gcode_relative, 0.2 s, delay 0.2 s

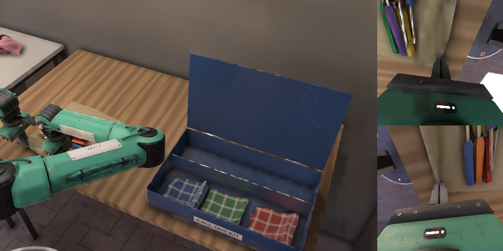R 413 -84 27, 1 0 -100, 100 1 1, 2. L 406 103 29, 5 0 -100, -100 -1 -5, 2. Base. Camera -190 -867 1041, 65 31 -69, 43 -90 1

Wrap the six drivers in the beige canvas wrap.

T1 G91 G1 X8.7 Y-0.2 Z11.8 A0.0 B2.2 C0.0 S0.0
T2 G91 G1 X10.0 Y0.2 Z14.3 A-0.3 B2.3 C0.0 S0.0
